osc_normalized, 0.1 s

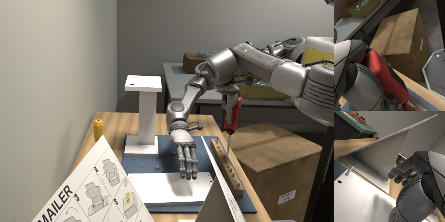R 612 192 66, 0 47 -88, -1 88 47, 99, tips 9 -7 132, 25 109 135, 7 108 136, -11 109 131. L 449 80 211, -9 4 -100, 50 87 -1, 35, tips 14 -24 134, 25 -76 135, 8 -76 135, -11 -47 60. Base. Camera 805 1023 590, -13 -93 -35, -99 12 6

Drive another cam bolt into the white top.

[0.000, 0.000, 0.000, 0.000, 0.000, 0.000, -1.00, 0.000, 0.000, 0.000, 0.000, 0.000, 0.000, 0.000, 0.000, 0.000, 0.000, 0.000, 0.000, -0.001, 0.000, 0.027, 0.000, 0.000, 0.000, 0.60, 0.000, 0.000, 0.000, 0.000, 0.000, 0.000, 0.000, 0.000, 0.000, 0.000, 0.000, 0.000, 0.000, 0.000, 0.000]
